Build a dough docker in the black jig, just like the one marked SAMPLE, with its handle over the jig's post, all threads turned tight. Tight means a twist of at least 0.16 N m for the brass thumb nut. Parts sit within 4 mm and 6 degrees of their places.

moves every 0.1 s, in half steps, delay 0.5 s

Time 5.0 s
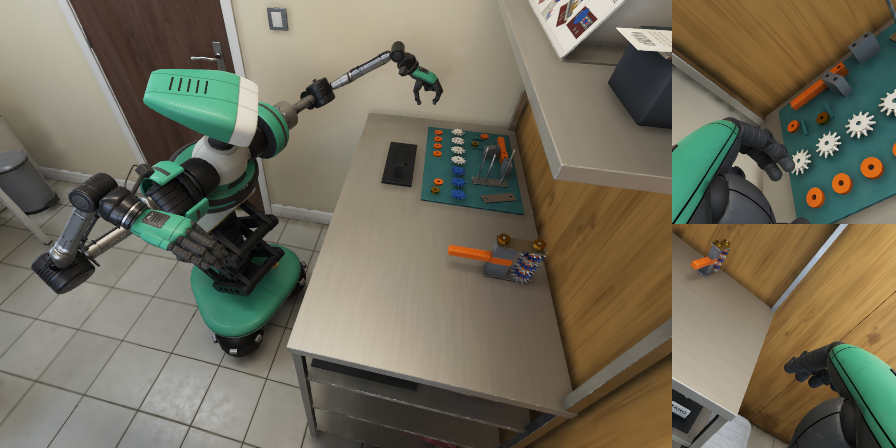C546 R426642363530595492591469474096t515488623i521606624m504606625r487607622l472604602e335667379 L589661571516598506402515515042t515482624i523425625m506425625r490460566l479461560e488657585

B519543467
B514533475
B508520485
hold
hold
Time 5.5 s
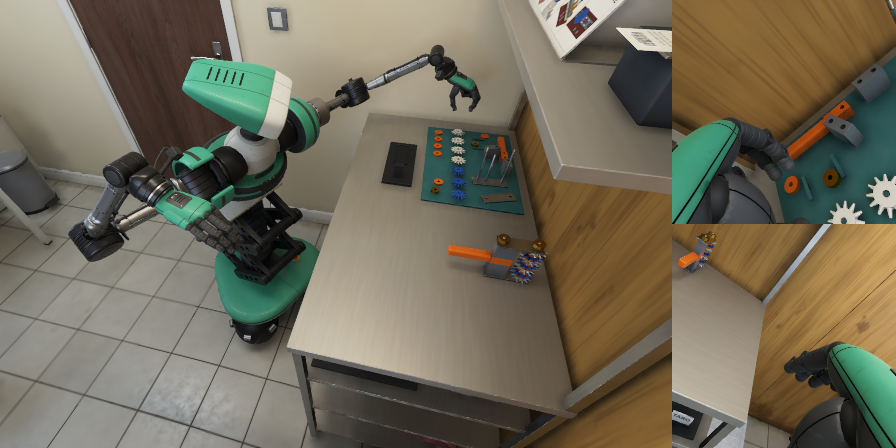C546 R433642376528595487587469461096t515488623i521606624m504606625r487607622l472604602e345667405 L624663558516599503405514529042t515482624i523425625m506425625r490460566l479461560e525657586

hold
hold
hold
hold
hold
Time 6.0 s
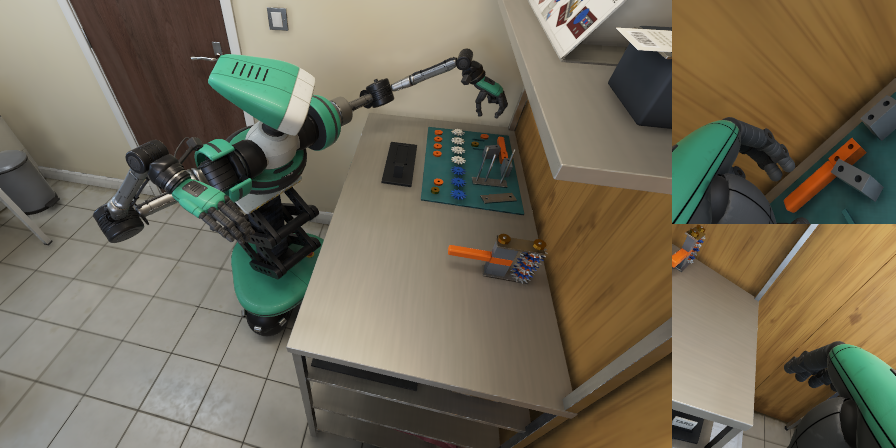C546 R436642381527595485584469456096t515488623i521606624m504606625r487607622l472604602e348667413 L638663550516599502407514535042t515482624i523425625m506425625r490460566l479461560e538657585

hold
L512508501499496498500
L528520502501494497500
L546532502500490496500
L556542502500488496500e516494477
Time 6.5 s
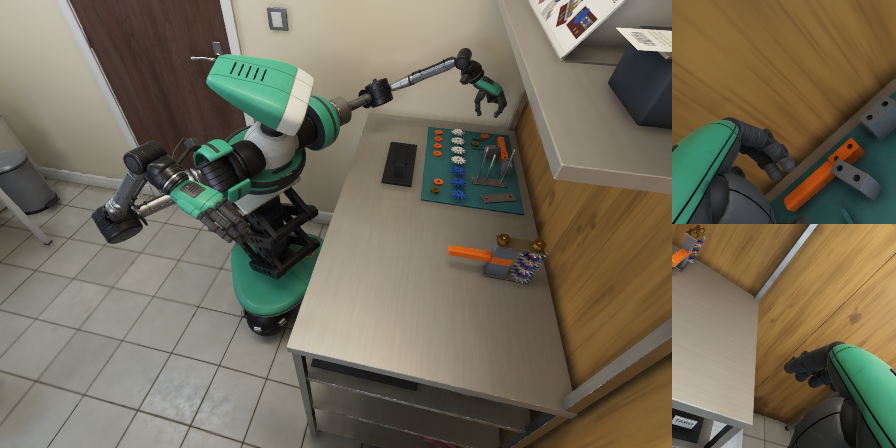C546 R436642381527595486584469456096t515488623i521606624m504606625r487607622l472604602e348667413 L638662550516599502408515535042t515482624i523425625m506425625r490460566l479461560e538657585

Re499496503 L563552503502488495500e516490470
L569558504501490493500
L564562504500492496500
L557560503e527494449
L546546502e520490450
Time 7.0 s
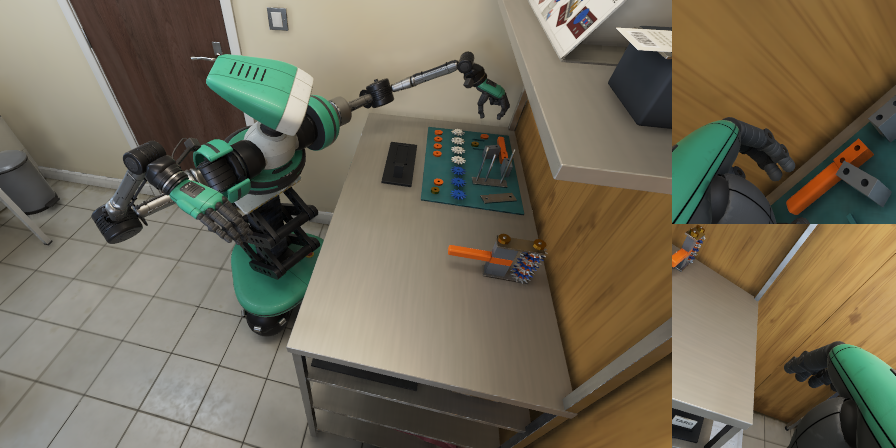C546 R436642381527595486584469456096t515488623i521606624m504606625r487607622l472604602e348666413 L645667551518598503406517530042t515482624i523425625m506425625r490460566l479461560e540657581

Re503502501 L531528505501498497500
L516510501
hold
hold
hold
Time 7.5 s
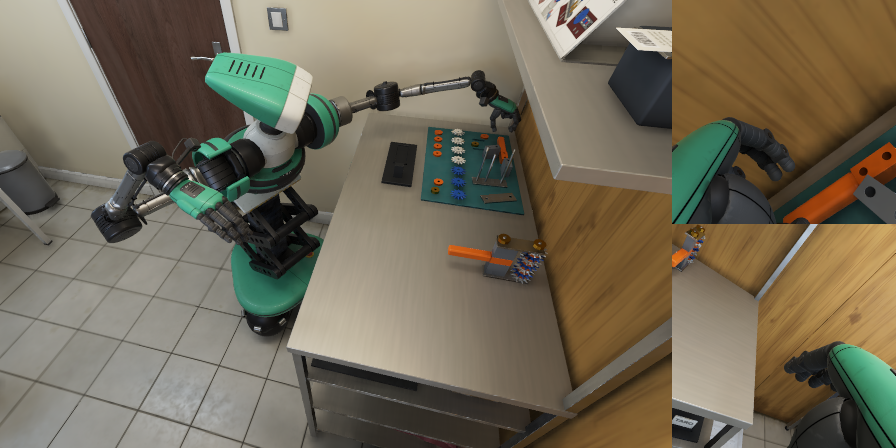C546 R436642381527595486584469456096t515488623i521606624m504606625r487607622l472604602e349667412 L660682552521598505405519524042t515482624i523425625m506425625r490460566l479461560e546655569

hold
hold
L501500502
hold
hold
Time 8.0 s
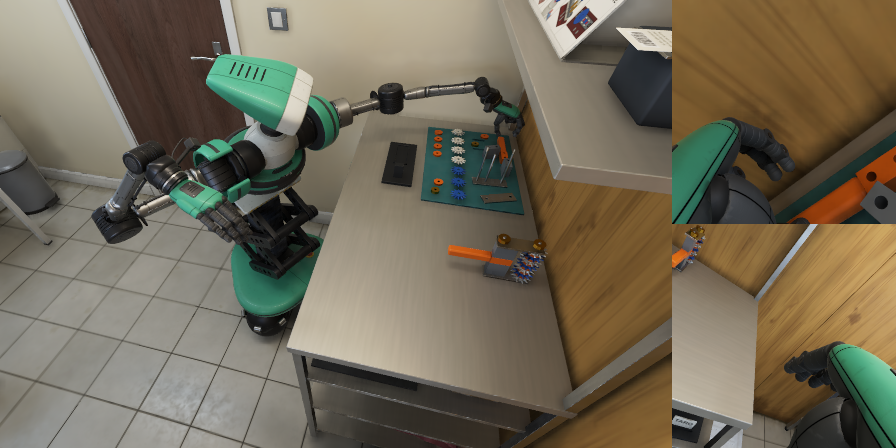C546 R436642381527595486584469456096t515488623i521606624m504606625r487607622l472604602e348667413 L663684552521597506405520524042t515482624i523425625m506425625r490460566l479461560e547654566

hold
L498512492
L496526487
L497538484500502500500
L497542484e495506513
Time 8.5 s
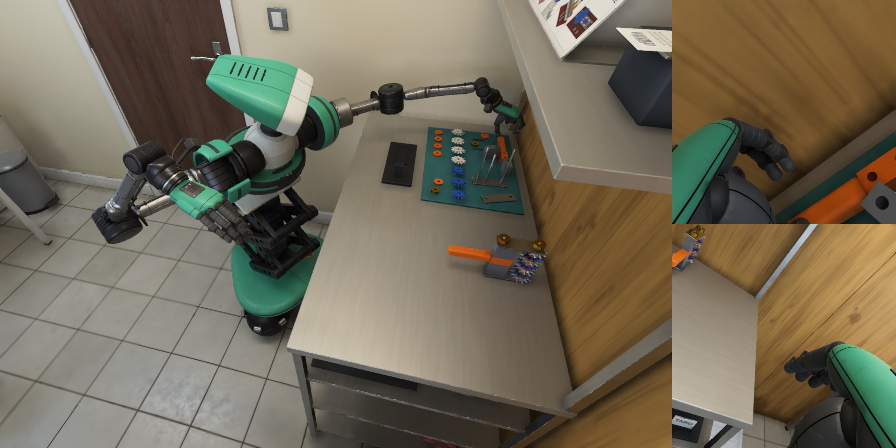C546 R436642381527595486584469456096t515488623i521606624m504606625r487607622l472604602e348667413 L664684552522597506405520524042t515482624i523425625m506425625r490460566l479461560e548654566

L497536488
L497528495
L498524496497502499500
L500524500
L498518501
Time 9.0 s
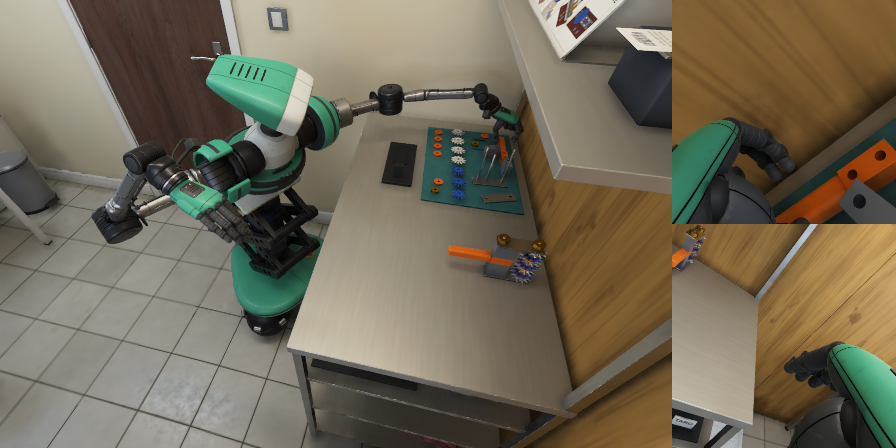C546 R436642381527595486584469456096t515488623i521606624m504606625r487607622l472604602e348667413 L663692549522597506405520525042t515482624i523425625m506425625r490460566l479461560e547656568

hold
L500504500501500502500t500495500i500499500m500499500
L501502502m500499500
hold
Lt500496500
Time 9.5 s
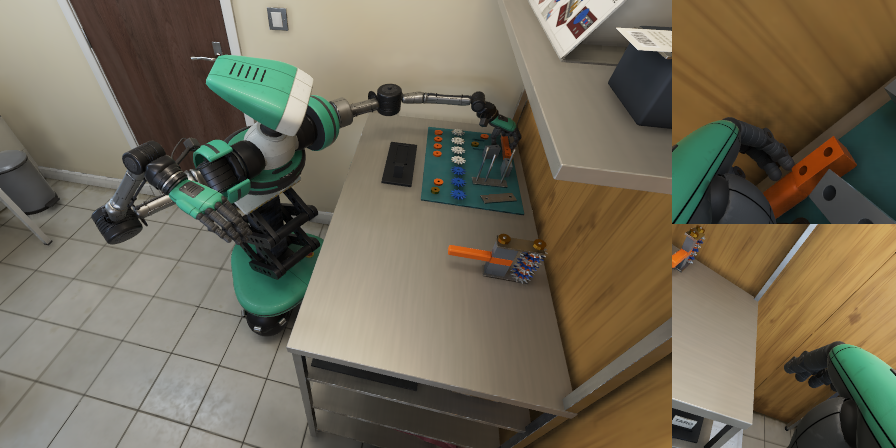C546 R435642381527595486584469456096t515488623i521606624m504606625r487607622l472604602e348667413 L663698548522597505406521525042t515482624i523424625m506424625r490460566l479461560e547658570

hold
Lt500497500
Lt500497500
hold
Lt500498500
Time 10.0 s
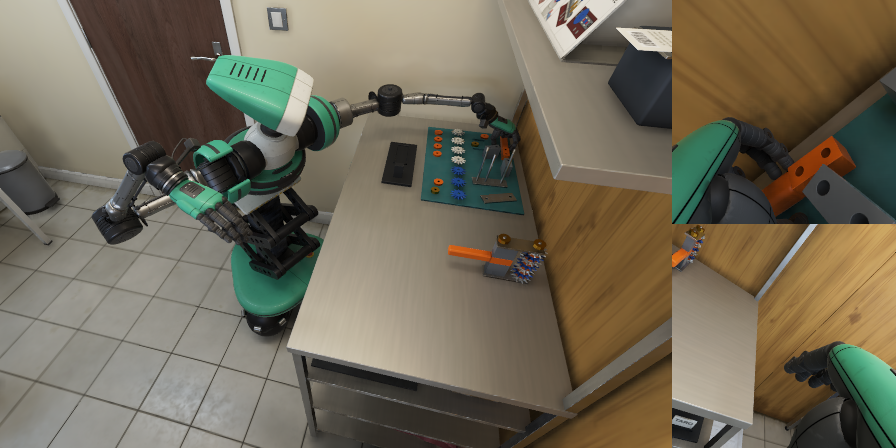C546 R436642381527595486584469456096t515488623i521606624m504606625r487607622l472604602e348667413 L663698548521598505405520525038t515477624i523423625m506424625r490460566l479461560e547658569

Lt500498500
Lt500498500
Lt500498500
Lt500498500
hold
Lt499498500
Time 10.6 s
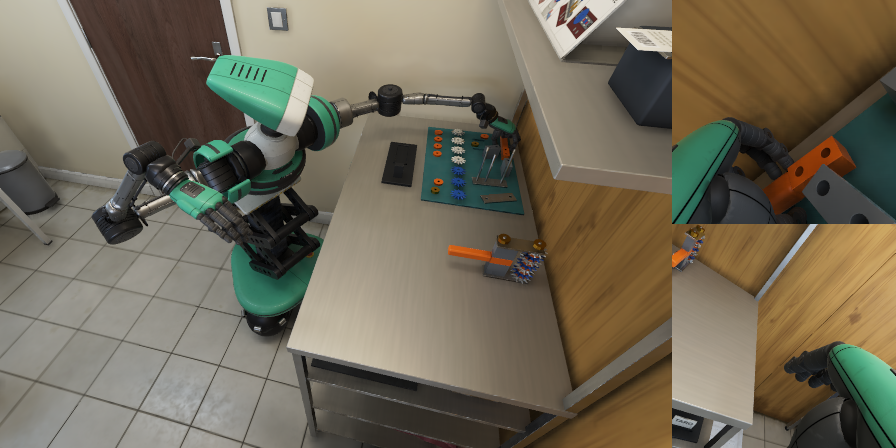C546 R436642381527595486584469456096t515488623i521606624m504606625r487607622l472604602e348667412 L663698548522598505405520525033t515471624i523423625m506424625r490460566l479461560e547658569

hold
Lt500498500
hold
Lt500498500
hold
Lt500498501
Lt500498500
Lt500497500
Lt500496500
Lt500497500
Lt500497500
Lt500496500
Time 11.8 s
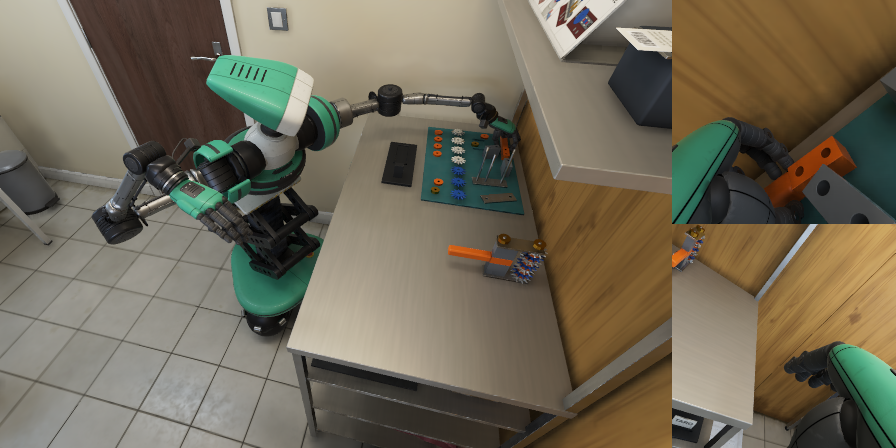C546 R436642381527595486584469456096t515488623i521606624m504606625r487607622l472604602e348667413 L663698548522598505405520525028t515466625i523423625m506424625r490460566l479461560e547658569

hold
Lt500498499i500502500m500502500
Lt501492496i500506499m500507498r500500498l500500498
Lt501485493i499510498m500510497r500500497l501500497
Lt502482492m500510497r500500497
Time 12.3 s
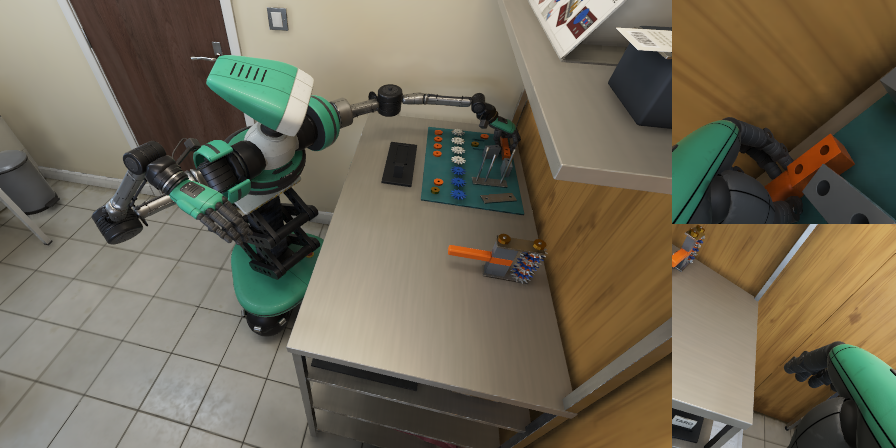C546 R436642381527595486584469456096t515488623i521606624m504606625r487607622l472604602e348667413 L663698548522598505405520525023t515462625i523423625m506423625r490460566l479461560e547658569

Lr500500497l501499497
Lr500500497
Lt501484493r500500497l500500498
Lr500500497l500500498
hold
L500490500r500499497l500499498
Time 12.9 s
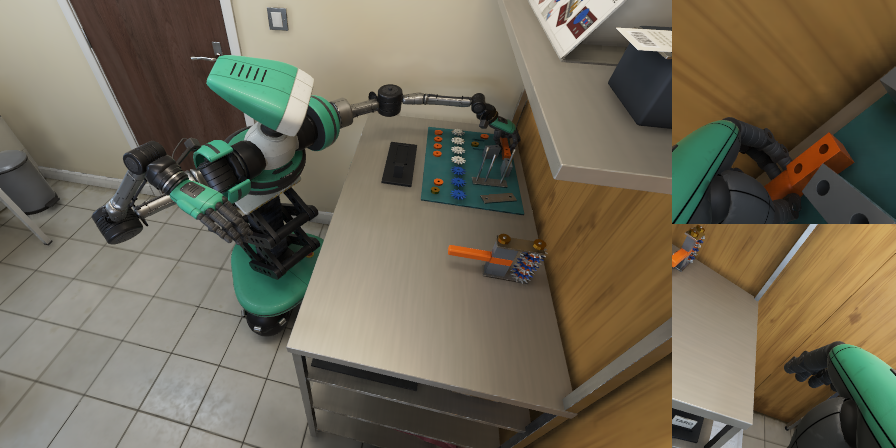C546 R436642381527595486584469456096t515488623i521606624m504606625r487607622l472604602e348667413 L663698548522598505405520525019t516460623i523425625m506425625r490460563l479461557e547658569

L500472500
L499446498
L499418498r500499499l500499498
L492400493500504500500
L480394485500512500500
L463410474500522500500t501484494r499499499
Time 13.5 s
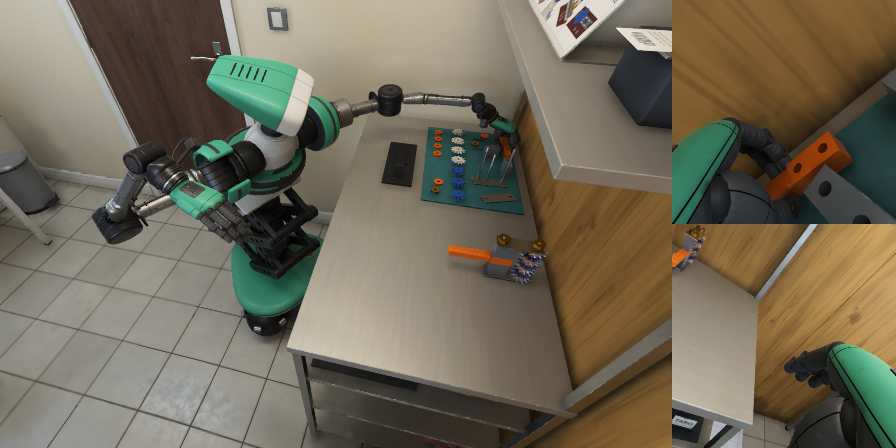C546 R436642381527595486584469456096t515488623i521606624m504606625r487607622l472604602e348667413 L663696548522598505405520525019t516460623i523425625m506425625r490459558l478459553e547657569

L449440464501532497500
L442464457501538497500
L439476452500540500500
L438478450500540500500
L436480451500540500500
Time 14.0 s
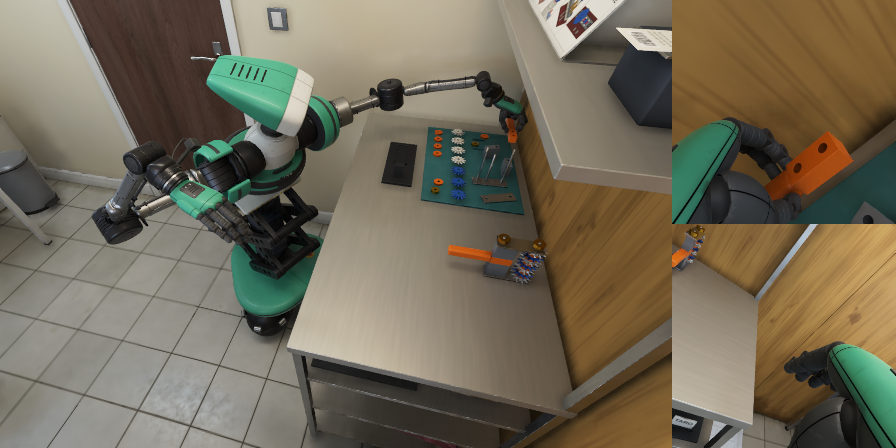C546 R436642381527595486584469456096t515488623i521606624m504606625r487607622l472604602e348667413 L659673545522598503408520533019t516460623i523425625m506425625r490458556l478458551e546650568

L436480451498540501500
L437482453498540501500
L438480450500542500500
L438482450500542500500
L438480450500540500500
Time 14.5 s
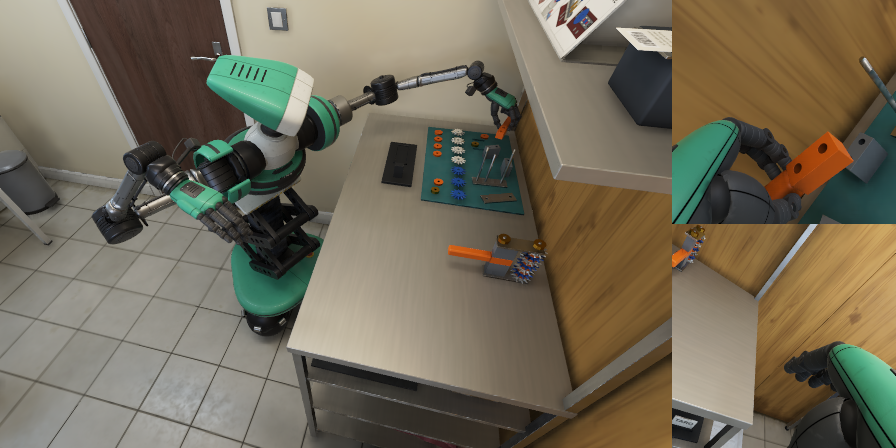C546 R436642381527595486584469456096t515488623i521606624m504606625r487607622l472604602e348667413 L644665532523597496424520562019t516460624i523425625m506425625r490458556l478458551e541651578

L439480452500540500500
L439480452498540501500
L438480450498540501500
L438480450500540500500
L439480452500540500500
